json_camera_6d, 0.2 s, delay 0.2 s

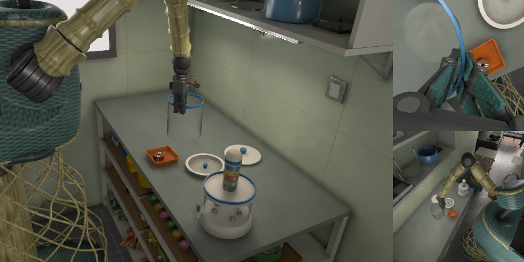R -76 -99 1603, -6 88 46, -30 43 -85, 6. Base. Camera 884, 7 -88 -47
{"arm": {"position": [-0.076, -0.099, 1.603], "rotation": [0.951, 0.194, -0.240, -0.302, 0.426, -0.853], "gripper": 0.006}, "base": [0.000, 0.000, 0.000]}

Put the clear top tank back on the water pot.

{"arm": {"position": [-0.047, -0.113, 1.506], "rotation": [0.950, 0.195, -0.242, -0.305, 0.432, -0.848], "gripper": 0.000}, "base": [0.000, 0.000, 0.000]}
